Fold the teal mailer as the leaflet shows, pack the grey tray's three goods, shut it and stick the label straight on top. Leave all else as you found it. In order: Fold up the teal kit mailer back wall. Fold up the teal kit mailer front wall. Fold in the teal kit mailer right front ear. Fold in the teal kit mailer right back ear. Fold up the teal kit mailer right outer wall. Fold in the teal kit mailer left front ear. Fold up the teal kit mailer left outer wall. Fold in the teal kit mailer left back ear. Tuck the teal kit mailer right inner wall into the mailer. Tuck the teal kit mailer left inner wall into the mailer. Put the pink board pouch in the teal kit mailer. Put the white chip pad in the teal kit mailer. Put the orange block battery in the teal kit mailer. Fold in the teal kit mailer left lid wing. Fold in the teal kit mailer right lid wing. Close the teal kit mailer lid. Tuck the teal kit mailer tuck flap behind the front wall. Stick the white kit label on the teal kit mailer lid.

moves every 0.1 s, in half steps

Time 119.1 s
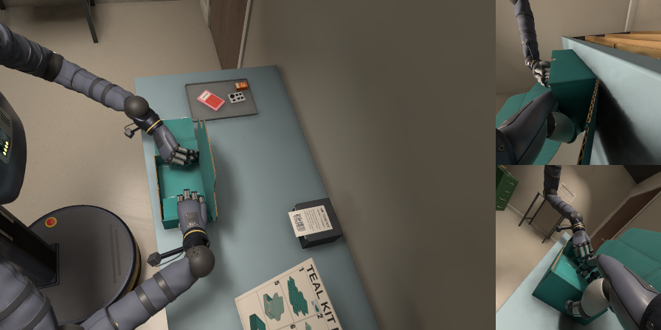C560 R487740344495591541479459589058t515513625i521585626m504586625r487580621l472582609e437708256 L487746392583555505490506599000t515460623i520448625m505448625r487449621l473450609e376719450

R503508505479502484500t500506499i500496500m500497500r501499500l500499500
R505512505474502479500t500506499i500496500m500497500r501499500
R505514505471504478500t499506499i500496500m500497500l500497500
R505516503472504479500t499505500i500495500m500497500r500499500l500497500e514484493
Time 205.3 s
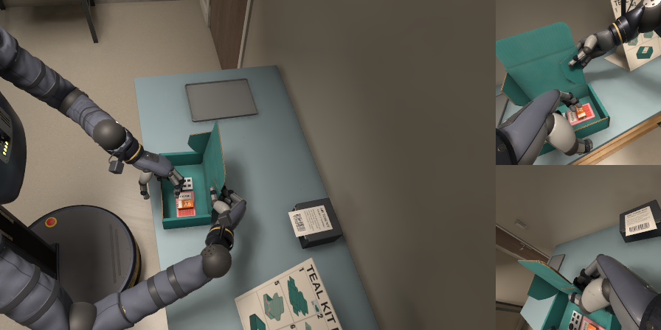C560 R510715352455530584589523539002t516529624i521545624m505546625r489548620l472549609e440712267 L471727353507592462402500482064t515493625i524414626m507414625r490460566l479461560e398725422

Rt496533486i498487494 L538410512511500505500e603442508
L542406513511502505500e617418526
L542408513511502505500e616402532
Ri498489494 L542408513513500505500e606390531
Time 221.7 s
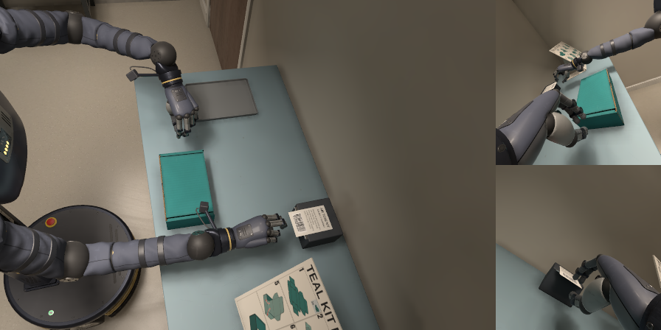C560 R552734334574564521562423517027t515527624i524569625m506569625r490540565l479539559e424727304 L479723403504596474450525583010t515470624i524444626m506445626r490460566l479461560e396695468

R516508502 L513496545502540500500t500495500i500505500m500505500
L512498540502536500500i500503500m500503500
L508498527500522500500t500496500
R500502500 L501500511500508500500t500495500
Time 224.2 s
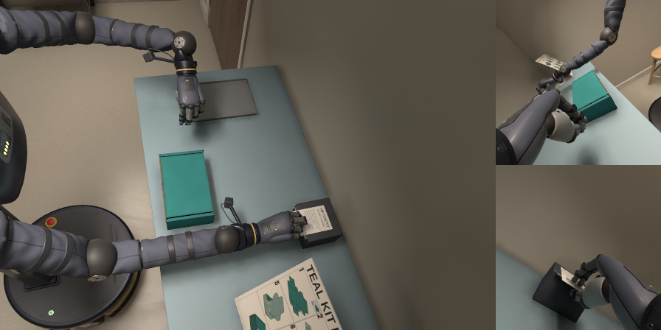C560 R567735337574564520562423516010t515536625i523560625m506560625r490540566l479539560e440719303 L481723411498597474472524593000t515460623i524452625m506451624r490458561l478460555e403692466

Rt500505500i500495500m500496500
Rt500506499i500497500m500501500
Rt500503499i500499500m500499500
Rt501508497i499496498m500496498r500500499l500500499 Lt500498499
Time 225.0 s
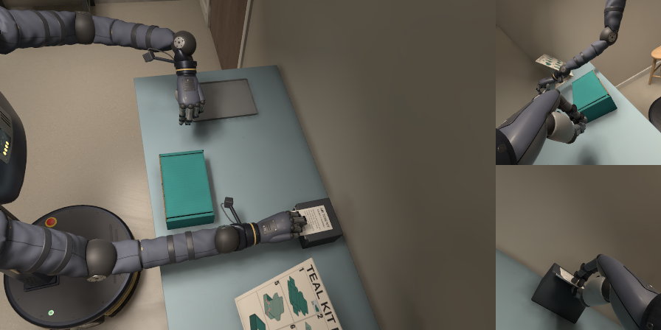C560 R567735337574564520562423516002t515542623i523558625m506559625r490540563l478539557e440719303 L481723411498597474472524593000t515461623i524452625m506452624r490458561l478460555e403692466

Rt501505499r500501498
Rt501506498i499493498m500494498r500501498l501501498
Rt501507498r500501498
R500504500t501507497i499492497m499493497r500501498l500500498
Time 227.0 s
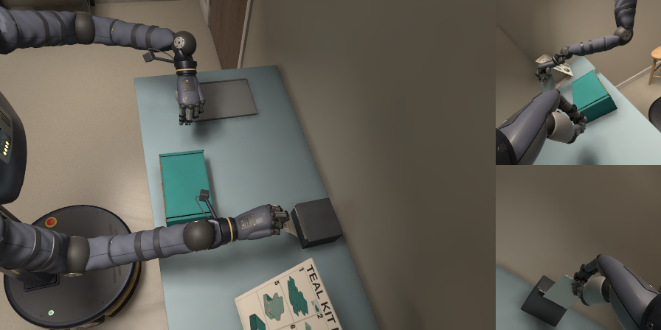C560 R550715333574564520562423516000t515544623i523554624m506555624r490543556l478541551e425726307 L481723411498597474472524593000t515461623i524452625m506452624r490458561l478460555e403692466

hold
hold
R500498500e504500476
Re508500453
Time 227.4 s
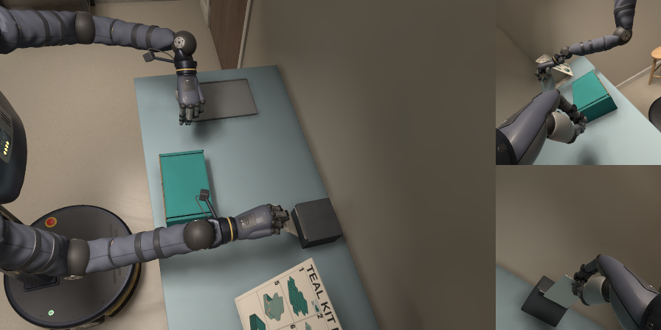C560 R550715333574564520562423516000t515544623i523554624m506555624r490543556l478541551e425726305 L481723412498597474472524593000t515461623i524452625m506452624r490458561l478460555e403692466

Re510500445
Re512498445
Re512494445
Re514490446
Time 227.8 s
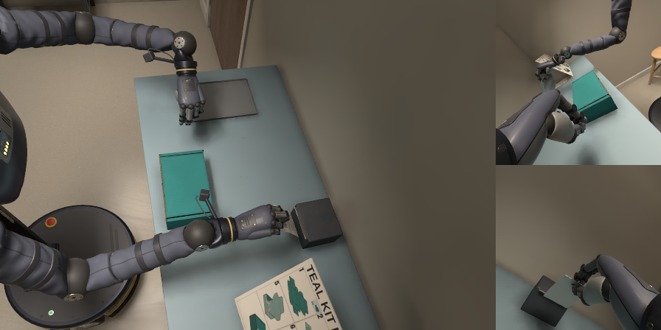C560 R550715333574564519562423516000t515544623i523554624m506555624r490543556l478541551e427725293 L481723411498597474472524593000t515461623i524452625m506452624r490458561l478460555e403692466

Re516488446
Re518486447
Re520482447
Re522478448
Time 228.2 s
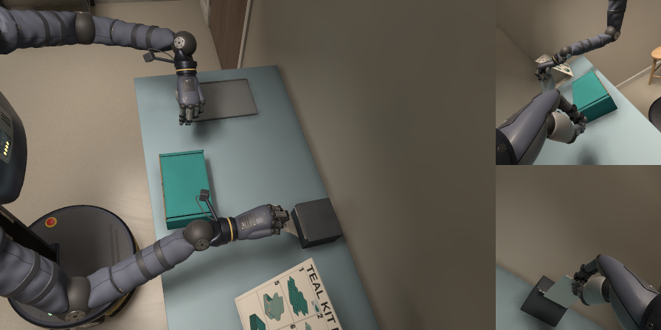C560 R550715333574564519562423516000t515544623i523554624m506555624r490543556l478541551e431722282 L481723411498597474472524593000t515461623i524452625m506452624r490458561l478460555e403692466

R500500500500500500500e522474448
Re523472450
Re517478465
hold
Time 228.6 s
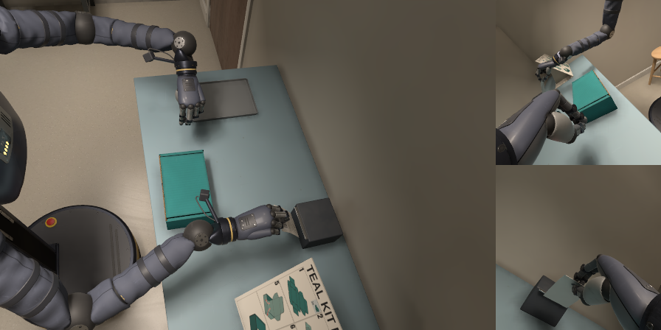C560 R550715333574564519562423516000t515544623i523554624m506555624r490543556l478541551e436717272 L481723411498597474472524593000t515461623i524452625m506452624r490458561l478460555e403692466

Rt500514494i499491496m499492496
hold
hold
R479496511500516502500
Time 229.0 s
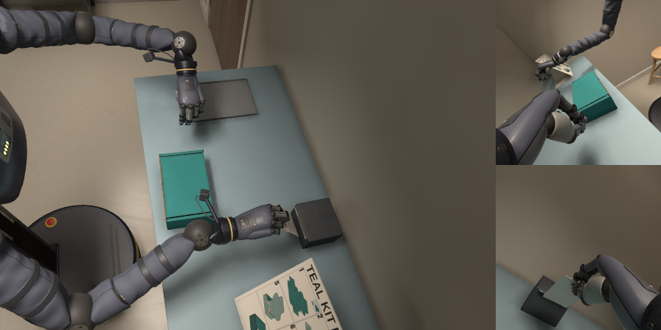C560 R550715333574564518563424516000t515544623i524554624m505555624r490543556l478541551e436717272 L481723411498597474472524593000t515461623i524452625m506452624r490458561l478460555e403692466

R457492522501530504500e468538562 Lt501497499
R446490527500536506500e464538577
R446488525500538506500e469530581
R446492525500540508500e482518570
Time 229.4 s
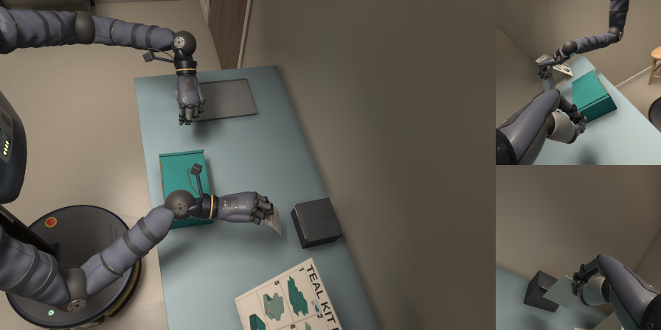C560 R538713338574568499568427498000t515544623i524554624m505555624r490543556l478541551e429724287 L481723412498597474472524593000t515461623i524452625m506452624r490458561l478460555e403692466

R446492525500538508500e499504551
R437490529501538504500e509498537
R423490534501534502500e514494526
R410492539501522496500e514494503
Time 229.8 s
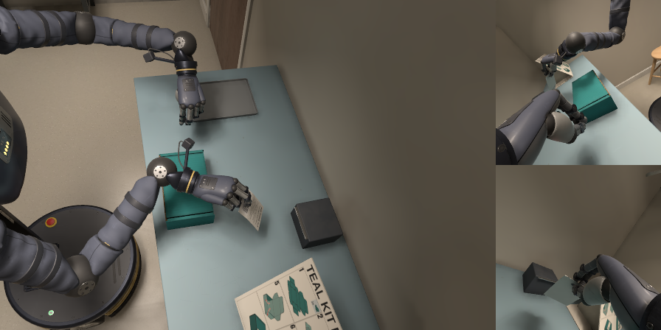C560 R523711344569570482567428480000t515544623i524554624m505555624r490543556l478541551e430725295 L481723411498597474472524593000t515460623i524452625m506452624r490458561l478460555e403692466

R403494539501508490500e499500489
R405500533498492485500e475510475
R410504531496480483500
R419506527497472481500e450514452
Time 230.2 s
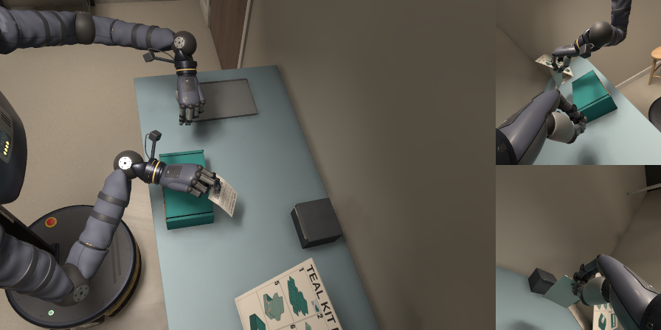C560 R504711351579560487559420486000t515544623i524554624m505555624r490543556l478541551e425726290 L481723411498597474472524593000t515460623i524452625m506452624r490458561l478460555e403692466

R428506523497468481500 L501500496
R435508521497468481500 L506504475
R439508520497468481500 L512508453
R442508518497468481500 L515508442
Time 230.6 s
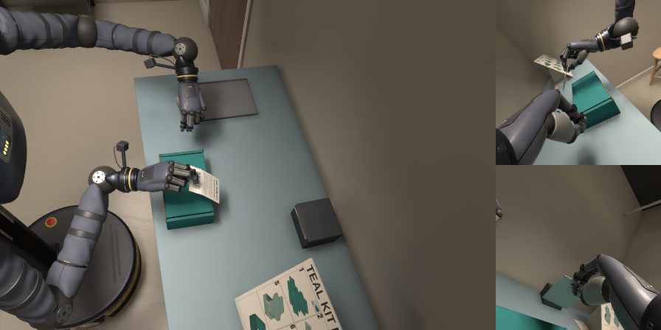C560 R490712357588548506548412501000t515544623i524554624m505555624r490543556l478541551e418726277 L483724405498597474472524593000t515460623i524452625m506452624r490458561l478460555e405693464

R444508517498470483500 L515508442
R460514512499478487500 L513508441
R478518507500486492500 L512510443
R491514504 L514510444
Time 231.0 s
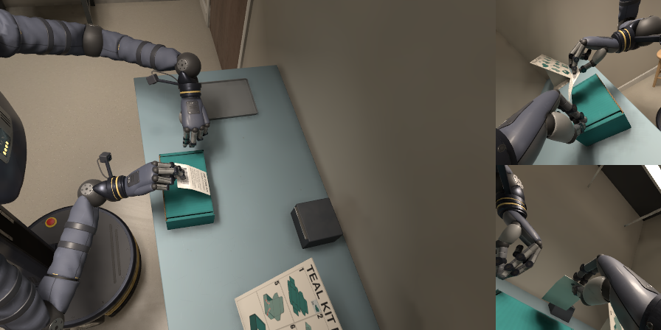C560 R482714359590540518540408508000t515544623i524554624m505555624r490543556l478541551e416724269 L486726392498597474472524593000t515460623i524452625m506452624r490458561l478460555e411696458

L513508448
L508504467
L501500488
hold
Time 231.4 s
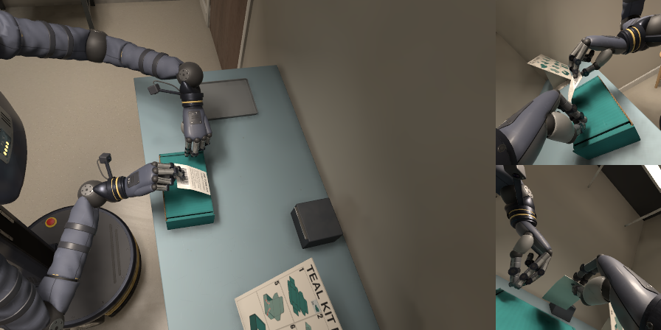C560 R483715360590540518540409508000t515544623i524554624m505555624r490543556l478541551e416724269 L487727386498597474472524593000t515460623i524452625m506452624r490458561l478460555e414697454

hold
hold
hold
R502500499
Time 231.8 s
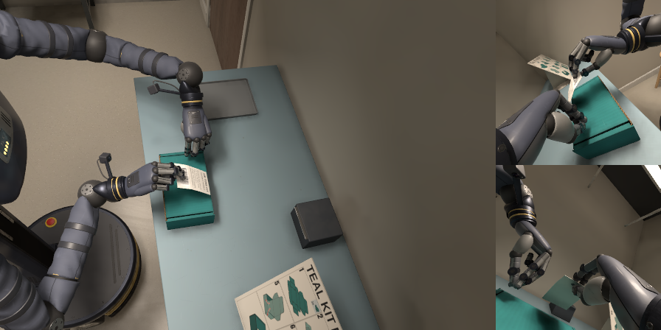C560 R483715360590540518540409508000t515544623i524554624m505555624r490543556l478541551e416724269 L487727386498597474472524593000t515460623i524452625m506452624r490458561l478460555e414697454

R502500499 L500500500
hold
hold
R498516500504502501500 Li500499500
R499532498510502502500
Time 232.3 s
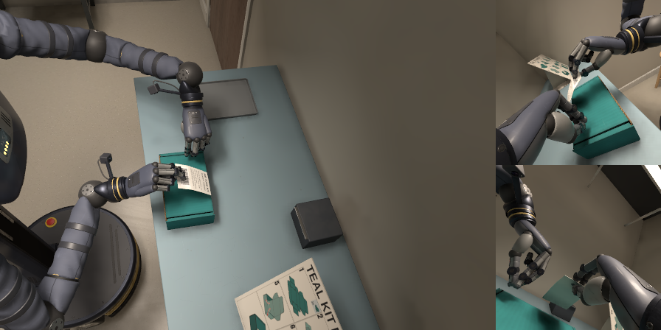C560 R483716359590540518540409507000t515544623i524554624m505555624r490543556l478541551e415725269 L487727386498597474472524593000t515460623i524452625m506452624r490458561l478460555e414697454

R496534499510502502500t500513495i498491496
R496528499
R490526498500500506500e497500497
R486526497498500514500 L501500494
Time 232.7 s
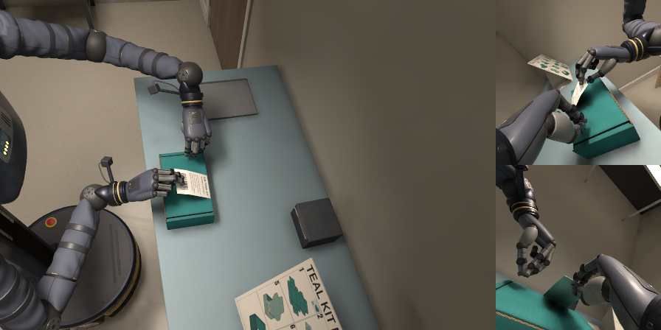C560 R482723359589542519542409503000t514543623i524553624m505555624r490543556l478541551e414725269 L487727386498597474472524593000t515461623i523453625m506452624r490458561l478460555e414697454

R486528497496500522500 L506504469500502500500
R488526497493500527500 L510508438500504500500i501498500
R492522498492500531500 L513510425500506500500t500497499
R494518499495500530500 L513510425500506500500
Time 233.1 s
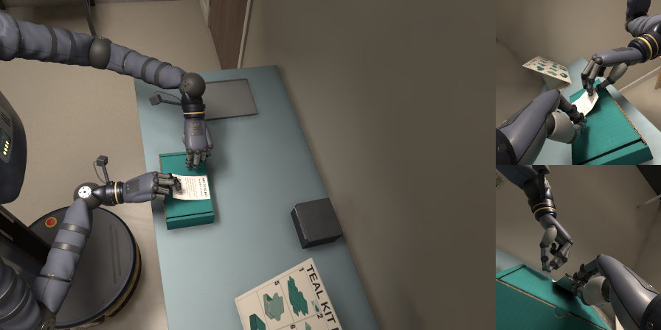C560 R479729358579559517559419506000t514543623i524553624m505555624r490543556l478541551e411726269 L489728375497597474474524594000t515461623i524453625m506452624r490458561l478460555e419698447

R496510499497500518500 L511516433
L510520443500502500500
L505526464
R500500500 L502526484
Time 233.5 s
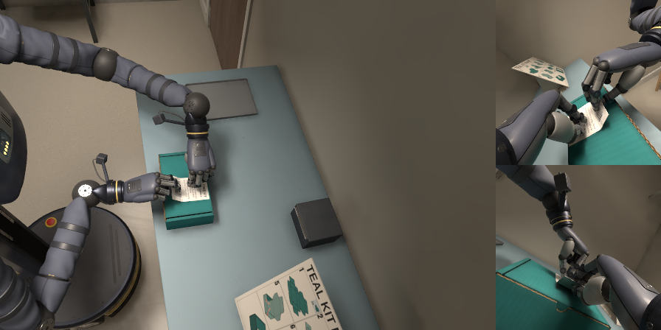C560 R478731358574565516565424507000t514543623i524553624m505554624r490543556l478541551e410726269 L491732363496597474477524594000t515460623i524453625m506452624r490458561l478460555e423700439

R500500502500500500500 L499524496t501493498i500500499m500503499e498502500
Rt501515494 Lt502481492i498506496m499508495e498502501
Lt504471485i496511494m498513492r500500498l500500499
Lt504472485i496512493r500499497l500499498
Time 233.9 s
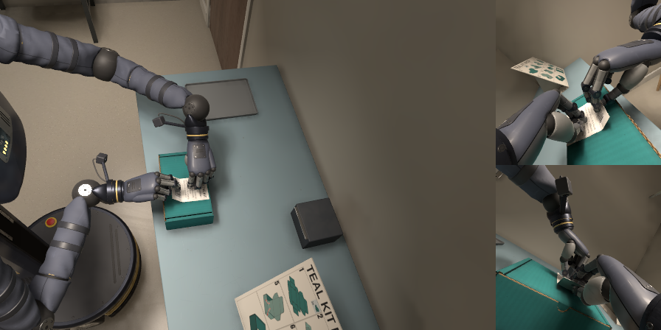C560 R478731358574565516565424507000t513543624i523552624m505554624r490543556l478541551e410726269 L492733363497597474477524594000t516455621i524452625m506453623r490458560l478460555e424700439

hold
Lt503475487r500499498l501499498
Rt501512495i498494497m500495497 Li494510495r500499498l500499498
Rt500504499i499498499m500498499 Lt503475487i494511495
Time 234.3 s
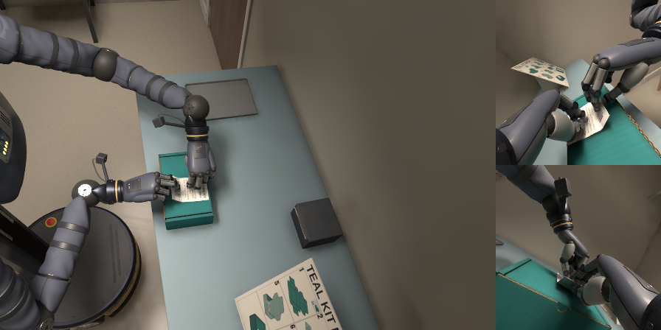C560 R478731358574565516565424507000t513543624i523553624m505554624r490543556l478541551e410726269 L492733363497597474476525594000t516454621i526453624m507453623r490457557l478458552e424700439

Rt500499500i500501500m500501500
Rt500498500i501502500m500502500 Lt503475487
Rt500497500i501503500m500503500 Li493512494m498512493
R502500499t500496500i500504500m500505500 Lt502478489i494510495m498510494r500499499l500500499
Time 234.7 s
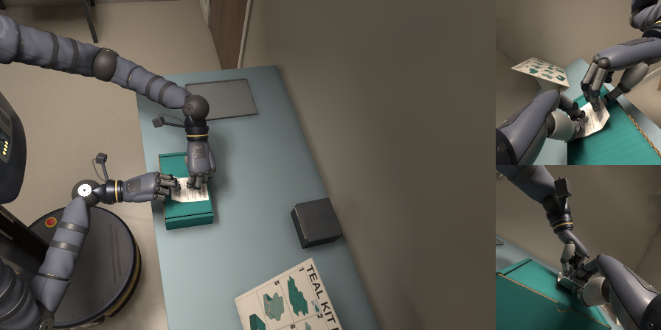C560 R478730358574565516565424507000t513540624i524555624m505556624r490543556l478541551e410726269 L492733363497597474477525594000t516453621i526452624m506453623r490457556l478458551e423700439

Rt501492500i500504501m500503501r500498503l500500503 Lt501486494i496507497m498506497r500499498l500499498
Rt502492500i500504501m501503501r500499503l500499503 Lt500495497i498504498m499502499
Rt502493500i500503501r500498507l501498506 Lt499504501i499499501m500498502r499499498l500499498
Rt502495500r500500504l500499504 Lt501493497i498504499m501503500r500501501l501501501
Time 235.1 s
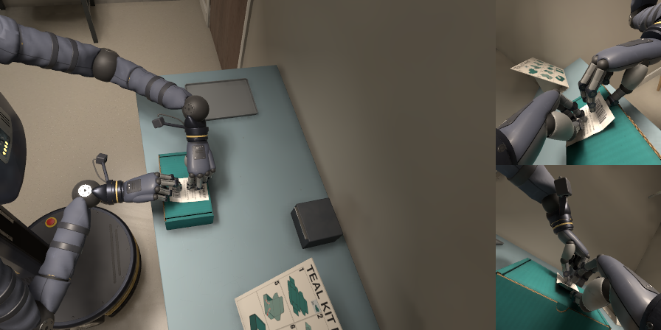C560 R478731358574565516565424507014t514531624i524560625m506560625r490541560l478540555e410726269 L491733362497596474477525594000t515454621i525450625m505453623r490456554l477457549e423700439

Rr500500504l500500503 Lt502481491i496511495m500508496r500501502l501502502
Rt502499500r500500502l500500502 Lt503475486i494515492m499511494
hold
Rt502501501r500499502 Lt503476487i494514493m499510494
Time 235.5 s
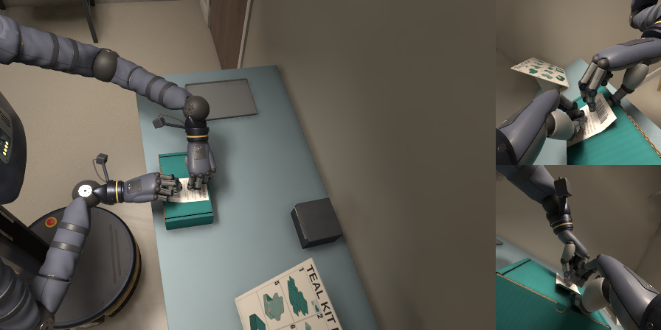C560 R478730358574565516565424507017t515529624i524561625m506561625r490541564l478540558e410726269 L492733362497596474477525594000t517452621i525450625m506454622r490457556l478459551e424700439

R494500500l500500501 Lm498510495l500499500
R486498498t502502501 Li495517492
R478496497 Lm499510495r500500499
R470496495 L499514506502500500500
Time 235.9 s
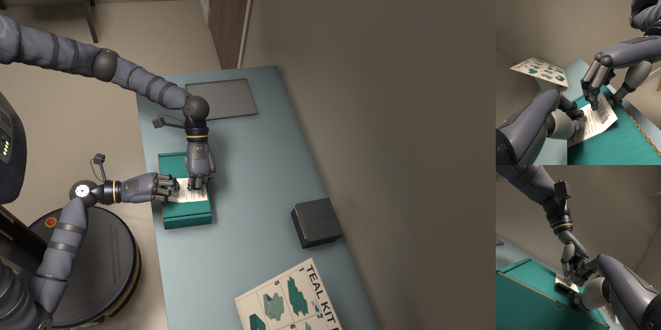C560 R476730358574565516565424507015t517531625i524561625m506561625r490540566l478540559e409726269 L491733362497596474477525594000t516451621i524450625m506455622r490457556l478458551e423700439

R463494484t499502499e484496481 Lt502478488i495515493m499509496
R460492471m500501501e484490467 Lt501486492i496510495m499505498r499499498l500499498
R475494452 Lt500495497i498506498m499501501
R499496438t499500500 Lt499503500i501502500m500497503r500499498
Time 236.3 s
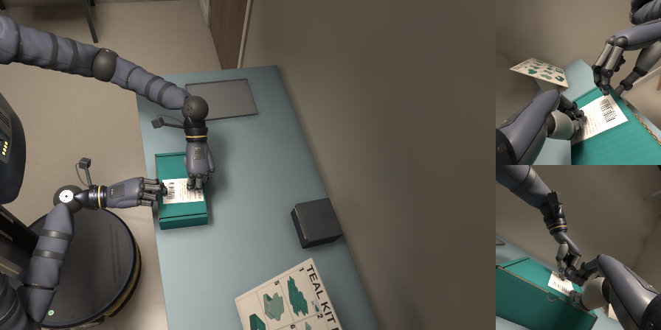C560 R469729352574565517565424507014t516533624i524561625m506562626r490540566l478540559e405724262 L491733362497597474477525594000t515451621i524450625m504455622r490456554l477457549e423700439

R509496449 Lt499507501i501500500m501496503r500500501l501501501
R507498471 Lm500495504r500501503l501502503
R505500489 Lt498502500m500496503r500502504l501502504
Lt500489496i497506497m500501500r500501504
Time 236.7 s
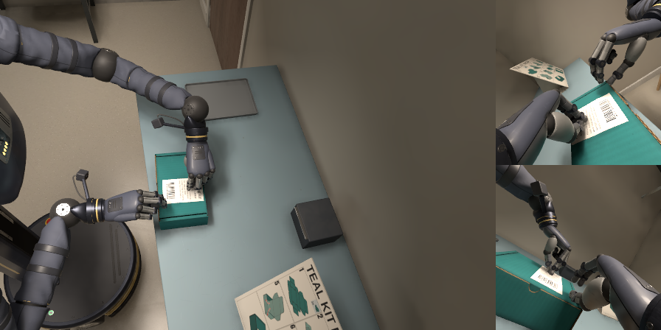C560 R470728344574565517565424507014t515532625i524561625m506562626r490540566l478540559e405720254 L491733362497597474477524594000t516455621i525451625m505455622r490458557l478459552e423700439

Lt502478489i496512494m499507496r500500502
Lt503475487i495513493m499509495r500500499l501500499
Lm498508496r500499498l500499498
Li494512494r500499498
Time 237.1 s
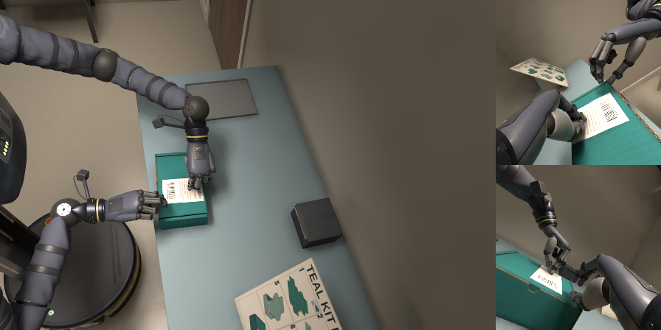C560 R470728344574565516565424507014t515532625i524561625m506562626r490540566l478540559e405720254 L491733362497597474477525594000t517454621i521449626m506456621r490458558l478459552e424700439

Lt503474487i497518491m498507496
R501502502 Lr500500499
hold
Li494516492
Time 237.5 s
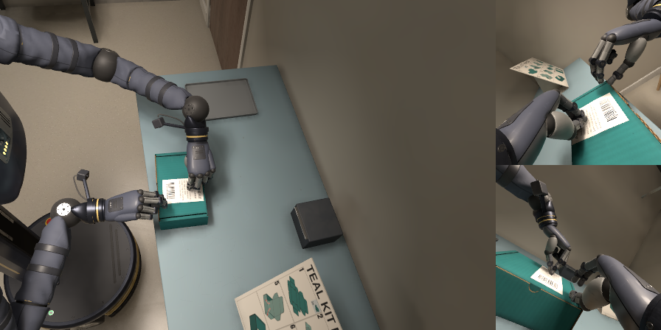C560 R470728344574565516565424507014t515532625i524561625m506562626r490540566l478540559e405720254 L491733362497597474477525594000t517451621i525451625m506455621r490457556l478458551e424700439

Li494515493
hold
R506498493500496502500t500494500i500506501m500505500 L501508504
R519492466497488505500t500486500i500515501m500514500 L501492504i494516492
R531486442494480507500t500479500i500520501m500519500e539424413 L491480502m498509496
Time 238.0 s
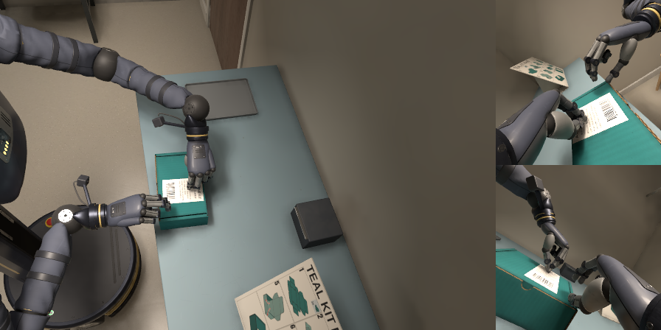C560 R472727339571567519566426512033t515523625i524571626m506571626r490540566l478540559e407716249 L491732363497597475477524594000t517451621i525449626m506455621r490457556l478458551e424700439

R536482433494476509500t500478500i500522500m500521500e546400402 L467480494500502500500t501482490i495514494m498506497r500499498l500499498
R534480432494476509500m500515499e540386407 L447492489500504500500t500490494i497509496m499503499
R531478434494478509500 L447504491500504500500t497498498i498505498m498499501r500499498l500499498
R533480434494478509500 L460514494t496506501i499501500m498495504r499499498
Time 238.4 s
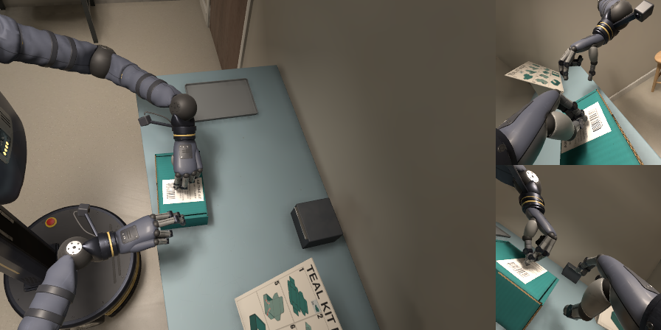C560 R480723325563573528567431527069t515505625i524589626m506589625r490540566l478540559e415692229 L481731361496597475479524595000t516453621i525449626m505456622r490456554l477457549e420701443

R535482435494476509500 L480524497r500501502l501501502
R538482433494476507500 L494524499t498505501i500501500r500501504l501502504
R538482433494476507500 L498516500r500502505l501502504
R531486442494480507500 L500510502m500494503l501501503
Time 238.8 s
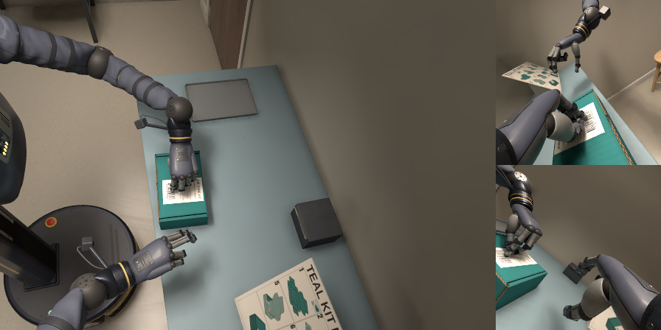C560 R487719311553577535565437543070t515504625i524589626m506590625r490540566l478540559e418663219 L480733360497597474479524595000t516455621i525449626m505456622r490458558l478459553e417703443

R519492468495490505500 L500494502r500501502
L492482500t498504501m499494504
R500500500500500500500 L467484494r500500501l500500501
L451498492t499505501
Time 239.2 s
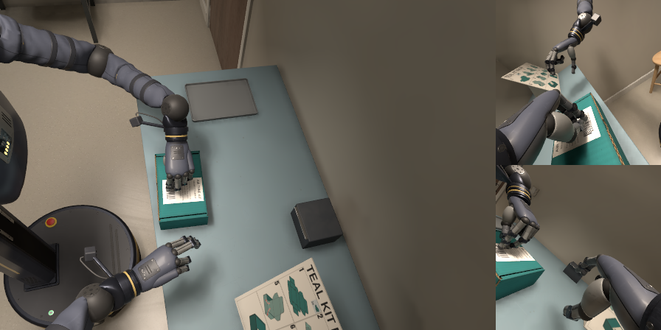C560 R488719308551579535565438545070t515504625i524589626m506590625r490540566l478540559e419656218 L475731359496597475479524595000t515456621i525449626m504452625r490458560l478459554e417703445

L464518495
R500498502 L488526499t499502500
L500520500t500493497i498505498m500503497r500500501
Lt502481491i496511495m500509495r500501500
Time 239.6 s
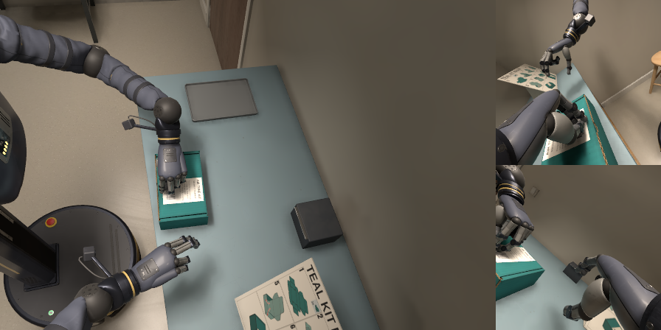C560 R488719308551579535564438545070t515504625i524589626m506590625r490540566l478540559e419656218 L472733359497597474479525595000t515458621i525450626m504451624r490458560l478459555e413705446

R502502500 Lt503473486i495514493m499512493r500499498l501500498
Lt502484493i497508496m501508497r500499497l501499498
Lt501495498i499504498m500502500l500499498
Lt499504501i501502500m499498502r500499497l500499498
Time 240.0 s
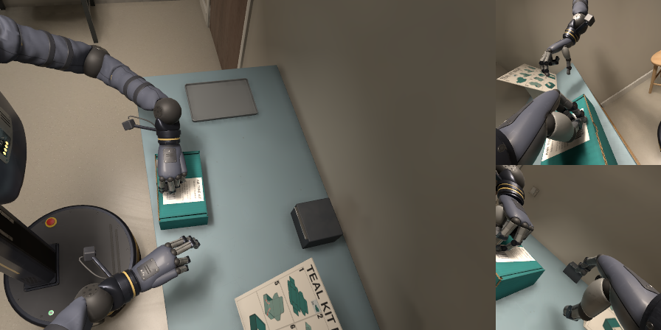C560 R488719308551579535564438545070t515504625i524589626m506590625r490540566l478540559e419656218 L472734359497597474479525595000t515452619i525451625m503454622r490458558l478458552e413705446

L500500506t499509502i501497501m501495503r500500498
L499468512t498519504i502488503m501484506r500501501l501501501
L496440526500498502500t498535504i502470503m499468505r500502507l501501503
L491438551496490501500t499539502i501461501m500467502r500501505l500502504
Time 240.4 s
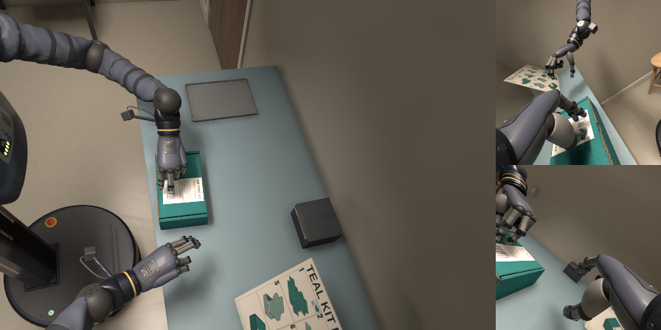C560 R489719308551579535565438545070t515504625i524589626m506590625r490540566l478540559e419656218 L472725363496597474478524594032t513478624i527432629m504430628r490459561l479459554e414702449

L485456575493484502500i500473499m501473498l500501503
L483474593493478502500t501513499i498484497r500500502
L481484598493476502500t501503500m502493499l500500502
L481486598493476502500i499495497r500500502
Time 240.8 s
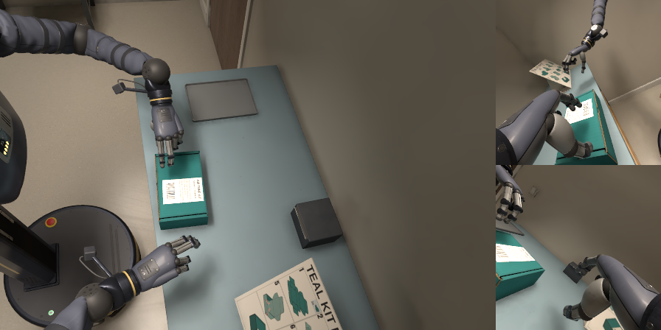C560 R488719309551579535564438545070t515504625i524589626m506590625r490540566l478540559e419656218 L468720383500595469462529588071t514497623i525411627m505410626r490459563l478460557e401700462

L482486596493474502500i500498498r500500502l500500502e421472560
L482488596493474502500i500500499m500500499l500500502
L482488596493476502500m500501499r500500502
L485488591493478502500t501499501i499500500
